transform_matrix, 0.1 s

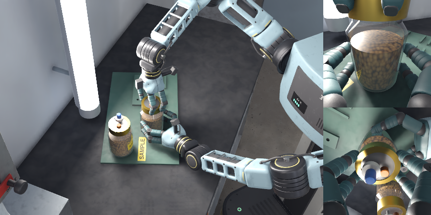R 497 -311 138, 0 0 -100, -1 100 0, 52, tips 19 -33 130, 19 36 131, -19 35 131, -19 -34 131. L 493 -298 56, 22 -97 -11, -97 -23 0, 72, tips 19 44 131, 19 -44 131, -19 -44 131, -19 43 131. Base. Camera 909 509 1122, -32 -59 -74, -89 46 2
right matrix: -1.000 -0.010 -0.002 0.497 -0.010 1.000 0.000 -0.311 0.002 0.000 -1.000 0.138; gripper: 0.052; thumb: 0.019 -0.033 0.130; index: 0.019 0.036 0.131; middle: -0.019 0.035 0.131; ring: -0.019 -0.034 0.131
left matrix: 0.028 -0.974 0.224 0.493 -0.106 -0.226 -0.968 -0.298 0.994 0.004 -0.110 0.056; gripper: 0.072; thumb: 0.019 0.044 0.131; index: 0.019 -0.044 0.131; middle: -0.019 -0.044 0.131; ring: -0.019 0.043 0.131
base: 0.000 0.000 0.000

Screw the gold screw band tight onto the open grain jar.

right matrix: -0.862 0.507 -0.002 0.496 0.507 0.862 0.003 -0.310 0.003 0.001 -1.000 0.138; gripper: 0.038; thumb: 0.019 -0.012 0.125; index: 0.021 0.002 0.121; middle: -0.017 0.001 0.120; ring: -0.017 -0.001 0.121
left matrix: 0.027 -0.974 0.225 0.493 -0.107 -0.226 -0.968 -0.298 0.994 0.002 -0.110 0.056; gripper: 0.058; thumb: 0.019 0.022 0.129; index: 0.019 -0.009 0.125; middle: -0.019 -0.009 0.125; ring: -0.019 0.008 0.125
